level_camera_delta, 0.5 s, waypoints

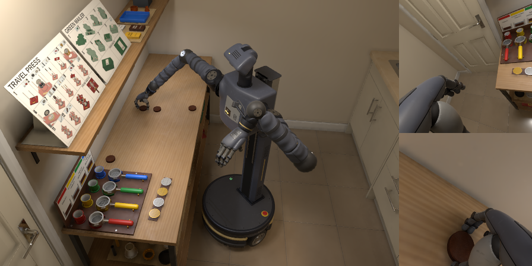R -423 1425 1901, 0 100 0, -96 0 29, 60, tips 15 9 125, 24 83 125, 7 85 126, -10 40 66, -21 39 60. L 114 956 946, 0 100 0, 83 0 56, 96, tips 15 12 123, 21 -106 124, 4 -106 125, -13 -107 122, -28 -104 102. Base. Camera 1440, -1 66 75, 100 1 0

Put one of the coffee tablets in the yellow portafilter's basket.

R500499500501499500492t500501500i500496500m500492500r500500500l501500500 L500500500 B500500500
